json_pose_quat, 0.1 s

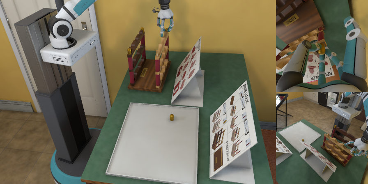R 519 530 287, 6 1 -100, 96 28 6, 17, tips 0 -15 144, 89 -29 145, 9 13 146, -10 15 146, -89 -29 145. Base. Camera 1048 -1117 1043, -35 72 -60, 92 38 -7
{"arm": {"position": [0.519, 0.530, 0.287], "rotation": [0.023, 0.599, 0.800, 0.023], "gripper": 0.017, "thumb": [0.000, -0.015, 0.144], "index": [0.089, -0.029, 0.145], "middle": [0.009, 0.013, 0.146], "ring": [-0.010, 0.015, 0.146], "little": [-0.089, -0.029, 0.145]}, "base": [0.000, 0.000, 0.000]}

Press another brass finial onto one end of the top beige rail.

{"arm": {"position": [0.517, 0.529, 0.272], "rotation": [0.022, 0.598, 0.801, 0.020], "gripper": 0.002, "thumb": [-0.001, 0.012, 0.124], "middle": [-0.009, -0.011, 0.124], "ring": [0.009, -0.012, 0.122]}}
